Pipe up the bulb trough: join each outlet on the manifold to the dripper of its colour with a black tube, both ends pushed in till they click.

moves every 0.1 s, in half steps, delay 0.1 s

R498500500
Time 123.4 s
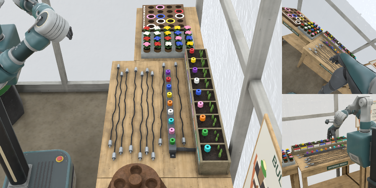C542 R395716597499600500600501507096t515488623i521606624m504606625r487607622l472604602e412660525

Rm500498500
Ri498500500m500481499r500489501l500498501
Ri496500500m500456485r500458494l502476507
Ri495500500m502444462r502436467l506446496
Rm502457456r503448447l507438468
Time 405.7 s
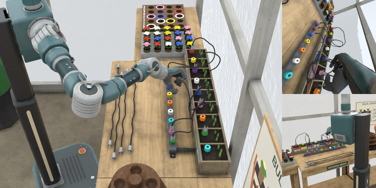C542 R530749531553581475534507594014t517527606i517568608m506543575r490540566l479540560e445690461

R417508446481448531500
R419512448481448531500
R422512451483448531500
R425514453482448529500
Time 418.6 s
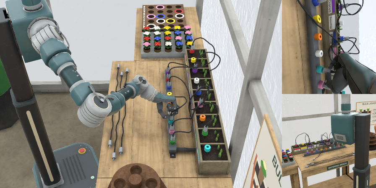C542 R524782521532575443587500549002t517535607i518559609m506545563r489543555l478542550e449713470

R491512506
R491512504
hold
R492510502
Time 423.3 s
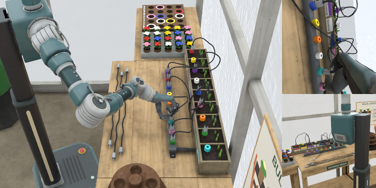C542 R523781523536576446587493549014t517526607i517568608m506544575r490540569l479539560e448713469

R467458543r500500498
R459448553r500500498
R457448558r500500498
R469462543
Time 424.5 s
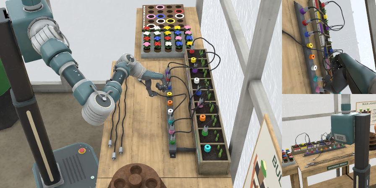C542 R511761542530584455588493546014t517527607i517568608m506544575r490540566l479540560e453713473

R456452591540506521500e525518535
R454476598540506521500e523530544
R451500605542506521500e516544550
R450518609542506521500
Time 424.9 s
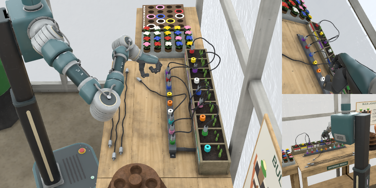C542 R502751563515597481591493540014t517527607i517568608m506544575r490540566l479540560e458718481

R453536604540506521500
R456550597540506521500
R459568586542508521500
R463578577542508519500
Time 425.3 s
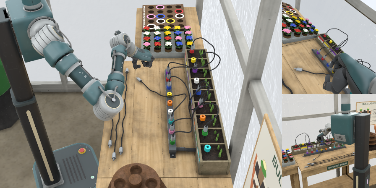C542 R494756583502600506594496535014t517527607i517568608m506544575r490540566l479540560e458731492

R471584565532506515500
R475586556523504511500e461544518
R480584546514502505500
R482576537
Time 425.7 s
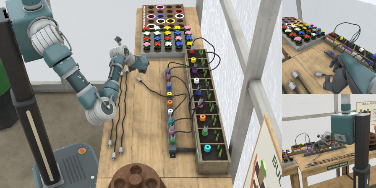C542 R486775601489594533596501529014t517527607i517568608m506544575r490540566l479540560e449742497

R489548521
R494518508
hold
hold
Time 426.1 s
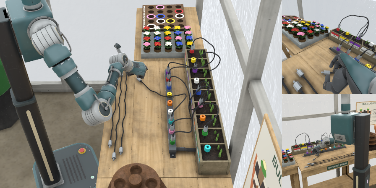C542 R483786606489593536596500529014t517527607i517568608m506544575r490540566l479540560e445747501

R505510503500486500500
R509522504500472500500
R516528504500466500500
R514528505500466500500
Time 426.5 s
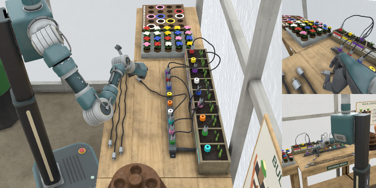C542 R484788606485593534592500538014t517527607i517568608m506544575r490540566l479540560e447745500

R513526503500468498500
R509526504500474498500
R505528503500484500500
R500530502
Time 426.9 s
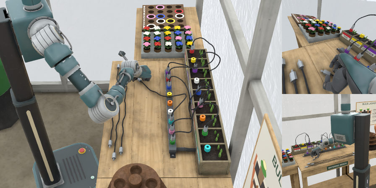C542 R487794607478593530582500558014t517527607i517568608m506544575r490540566l479540560e453741499

R498528500
R496522499
R496512501
hold
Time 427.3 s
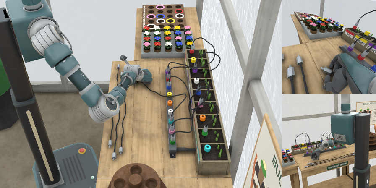C542 R487800606477593529580500560014t517527606i517568608m506544575r490540566l479540560e453741500

hold
Rt500505500i500495500
Re506494499
R498502500500498500500
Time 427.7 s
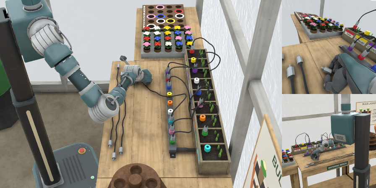C542 R488800606477593530580500560014t517527606i517567608m506544575r490540566l479540560e453741500

R498502500i501495500
Ri501495500
R496502501500498500500t500501500
Rt500502500i500495500
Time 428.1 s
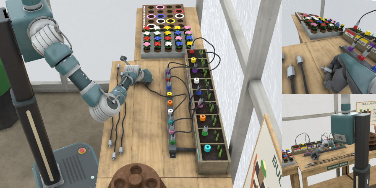C542 R488800607477593530579500561006t518532606i518561608m506544575r490540566l479540560e454740500

R498498500i500497499m501500500
R496488499t501509496i502491495m501500497r500500497l500500498
R498474499t502516491i503485490
R504456493t501513493i502488493m500500497r500500497l501500497
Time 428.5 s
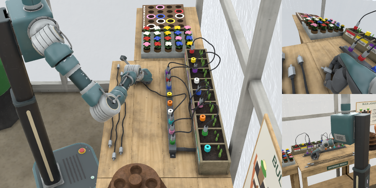C542 R487799607476593529579500562003t518533606i519558607m507544573r490540565l479540559e454740500

R511444485t501510496i501491496m500500497r500500497
R512438481500498498500t501507497i501492497m500500497r500500497l501501498
R512442481m500500497r500500497l500500498
R505464488t501508496m500500497r500500497l500500498
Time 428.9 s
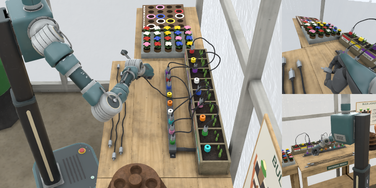C542 R490787603477593529578500562002t517534606i519558607m507544569r490540562l479540556e456735496

R499486496
R498498500m500500497r500501497l500501498
hold
Rm500500497r500501498l500501498
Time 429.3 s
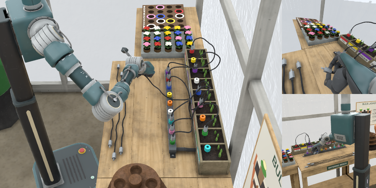C542 R491784602477593529578500562002t517534606i519558607m507544566r490540559l479540553e457733494

hold
Rm500501498r500501499l500501498e492510502
Re473532509
Re458550514
Rt502508496r499501499e451556520
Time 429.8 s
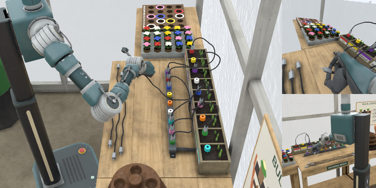C542 R491784602477593529578500562002t517534606i519558607m507544563r490541557l478542551e455736495

Re449558527
R498498500e444556532
Re442554539
R498500500e441552545
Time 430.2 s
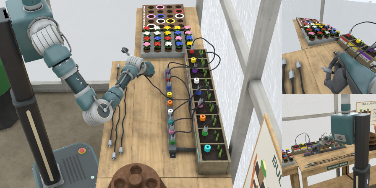C542 R491784602477593529578500562003t518534606i519558607m507545563r490542556l478542551e444748500

Re441550554
R498500500e441546560
Re442542566
R498500500e443536572
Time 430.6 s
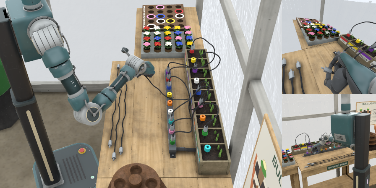C542 R491784602477593529578500562003t518534606i519558607m507545563r490542556l478542551e432758511

Re445530579
Re457520568
Rt501509495r500501500
Rt501508496
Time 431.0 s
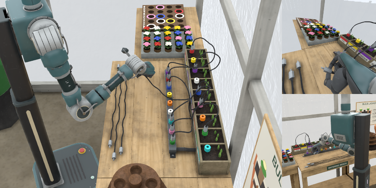C542 R491784602477593529578500562003t518534606i519558607m507545563r490542556l478542551e421764527

hold
hold
R499496494498500499500
R503478454490498486500e507494453
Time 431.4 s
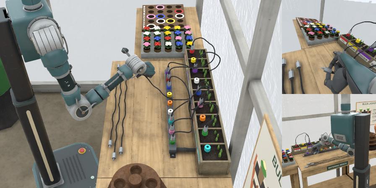C542 R491784602477593529578500562003t518534606i519558608m507545563r490543556l478542551e420764527

R511460409483494473500
R513450386480490468500t501509495i501491495
R513450386478490468500t501511494i501489494
R514450388478490468500t501513493i502487493
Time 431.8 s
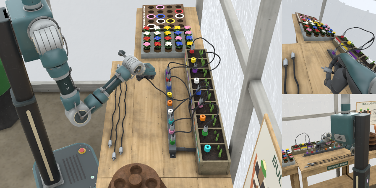C542 R493779589488597521576496565003t518534606i519558608m507545563r490543556l478542551e421762514

R514450388478490468500t502515492i503486492
R514450388478490468500t502514493r500500499e482460410
R514452388477490466500t502512494i500488494m500500499e473456414
R516454387477490466500t502509496i501492496e467452417
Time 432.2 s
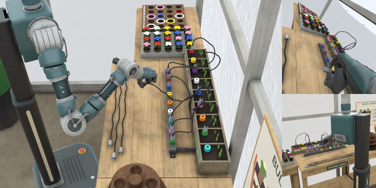C542 R498767561513599503568489572002t517534605i519558607m507545563r490543556l478542551e419755494

R520456388478490468500t502511495i502490495
R529464390478492468500t503513493i503488493
R537472392477492466500t502509495i502491495
R548480394477492466500t502508496i500492496
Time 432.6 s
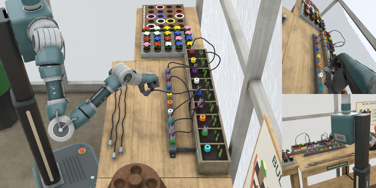C542 R503759540533594492561486578002t517534606i519558608m507545562r490543556l478542551e412745478

R556486394477490466500e475466465
R563494394478490468500
R565496394477492466500i500491495
R565496396477492466500t502509495
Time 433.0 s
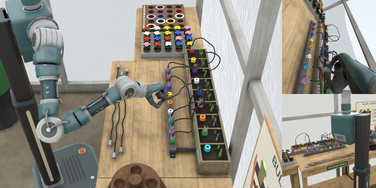C542 R514755517555581481551485585002t518534606i520558608m507545562r490543556l478542551e406737469

R563496396477492466500t502508496i501492496
R564496398477490466500
R563496402478490468500e520456474
R560496407478492468500t501508496e526492498
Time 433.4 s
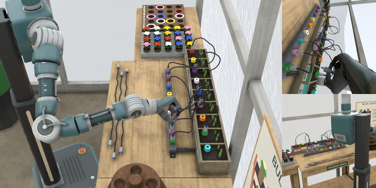C542 R531753491576560474541488591002t518534606i519558608m507545562r490543556l478542551e407727462

R556496416480494470500e528546532
R551500432483494473500e539566550
R552506450487494481500
R552512467491496488500
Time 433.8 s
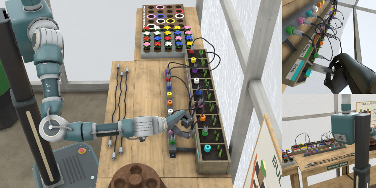C542 R544752473587539471534493594002t518534606i519558608m507545562r490543556l478542551e413732466

R547518482
R544520493
R543520498
R531516501
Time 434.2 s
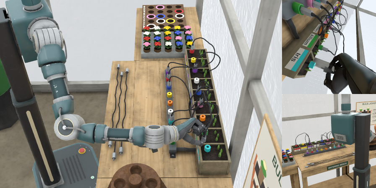C542 R553755467590534471532495595002t518534606i519558608m507545562r490543556l478542551e425737473

hold
R499498502
hold
hold
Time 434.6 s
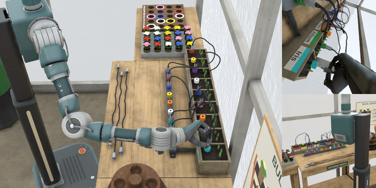C542 R559759467590534471532495595002t518534606i519558608m507545562r490543556l478542551e430737476

hold
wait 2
R496498501
R496506501
R497514503501500498500
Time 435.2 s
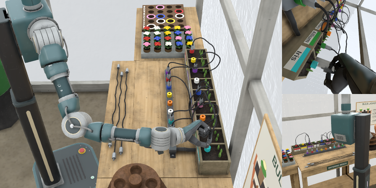C542 R559759467590534471532496595002t518534606i519558608m507545562r490543556l478542551e430737476

R497514503
R497512503
R496506501
R496506501
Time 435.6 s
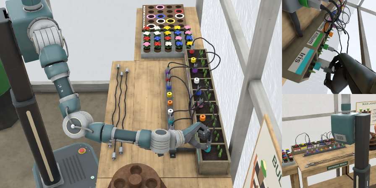C542 R559762467590533472532495595002t518534606i519558608m507545562r490543556l478542551e430739478

R497506503
R497506503
R496508501
R498510500t502510495i501490495m500500501
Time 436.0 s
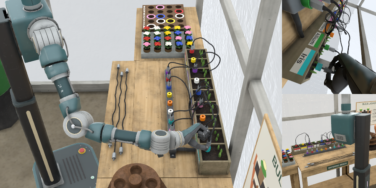C542 R559763468590533471532495595002t518534606i519558608m507545562r490543556l478542551e430740479

Rt502512494i502488494
Rt503514492i503486492
Rt503515491i503485491
Rt504517490i503483489
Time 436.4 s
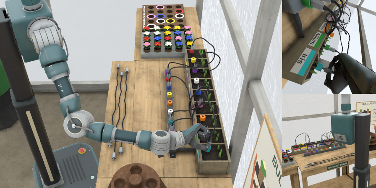C542 R559763468590533472532494595002t517534605i519558608m507545563r490543556l478542551e431740480

Rt504518490
R497506503500500502500t504517491
R497506503503500514500t503516492i503484491
R495506503505498528500
R494504501506498533500t504515492i503485492e518442454
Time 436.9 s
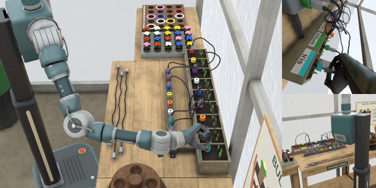C542 R559764468589536472532494594002t516535605i519558607m507545563r490543556l478542551e431739478

R494506501507498535500t504514492
R493506504509498537500i503486491
R493504504509498537500t505514492i503486492
R491504504507498535500t504515492i504484491
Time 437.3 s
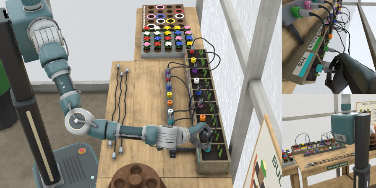C542 R559764468578558475532497595002t516535606i518558608m507545563r490543556l478542551e435727470

R489506505507498535500
R486508503505500528500
R486510503504500516500
R486514503
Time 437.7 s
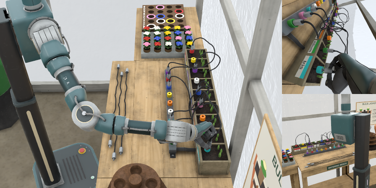C542 R558765468563574478532500595002t514534606i518558608m507545563r490543556l478542551e442719469

R486518503
R486520503
R488520501
R490518500499500504500
